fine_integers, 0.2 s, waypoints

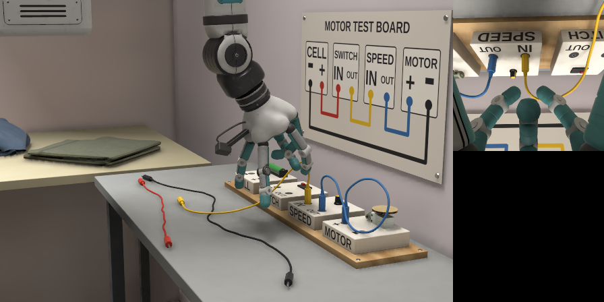R 520 -167 108, 54 0 -84, 69 57 44, 93, tips 0 -125 123, 111 -36 129, 11 15 147, 12 -17 93, -17 -6 146. Base. Camera -40 -1259 383, 35 92 -20, 93 -36 -1
52012,-16690,10756,12067,23140,3553,9317,0,-12454,12290,11146,-3624,12934,1115,1476,14653,1219,-1675,9321,-1743,-551,14627,0,0,0

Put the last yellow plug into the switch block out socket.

49130,-14525,12481,13525,22776,4500,9279,0,-12387,12355,11166,-3635,12916,1120,1418,14682,1209,-1668,9327,-1709,-611,14612,1,-7,1
